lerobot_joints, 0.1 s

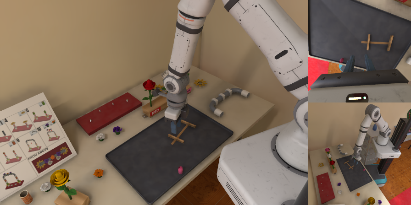R joints -30 43 125 -2 12 -10, 423 209 855, 1 0 -100, 66 -75 1, 31. Torso joints 596. Base. Camera -202 500 1553, 73 -24 -63, -36 -93 -6
{"j1.pos": -30.1, "j2.pos": 43.3, "j3.pos": 124.6, "j4.pos": -1.6, "j5.pos": 11.5, "j6.pos": -9.8, "grip.pos": 28, "t1.pos": 596.2, "forward.pos": 0.0, "left.pos": 0.0, "turn_left.pos": 0.0}

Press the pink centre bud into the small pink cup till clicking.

{"j1.pos": -35.7, "j2.pos": 44.5, "j3.pos": 129.4, "j4.pos": 0.1, "j5.pos": 5.7, "j6.pos": -9.5, "grip.pos": 28, "t1.pos": 596.2, "forward.pos": -0.1, "left.pos": 0.0, "turn_left.pos": 0.0}
